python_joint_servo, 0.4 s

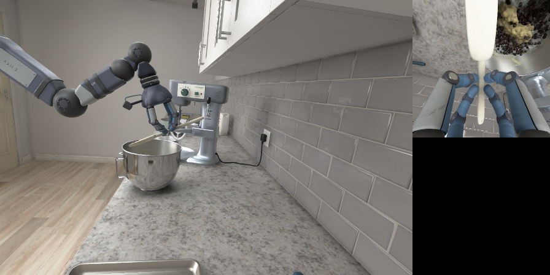R joints -92 46 90 0 -114 -61, -18 574 252, -1 38 -92, -89 42 18, 18, tips 0 -17 144, 17 0 144, 1 17 144, -17 -1 144. Torso joints 588. Base. Camera 694 631 396, -97 11 -22, 9 99 9
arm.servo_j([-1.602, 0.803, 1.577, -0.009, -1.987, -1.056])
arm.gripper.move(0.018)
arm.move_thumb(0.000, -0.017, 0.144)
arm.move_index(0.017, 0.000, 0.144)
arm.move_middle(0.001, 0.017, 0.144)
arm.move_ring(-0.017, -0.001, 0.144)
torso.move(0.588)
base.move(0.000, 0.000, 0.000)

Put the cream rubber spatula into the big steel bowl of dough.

arm.servo_j([-1.729, 0.766, 1.655, 0.006, -1.966, -0.818])
arm.gripper.move(0.003)
arm.move_thumb(0.000, -0.008, 0.140)
arm.move_index(0.010, -0.007, 0.140)
arm.move_middle(-0.007, 0.010, 0.140)
arm.move_ring(-0.008, 0.001, 0.139)
